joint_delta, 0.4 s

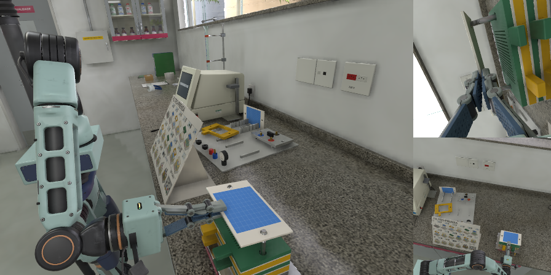R joints 71 60 -15 93 103 91 -59, 386 -510 164, 99 2 -10, -10 1 -100, 2. Torso joints 451. Base. Camera 268 -865 498, 27 87 -41, 95 -32 -7

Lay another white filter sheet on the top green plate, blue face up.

R504543506479505493475498 B500500500
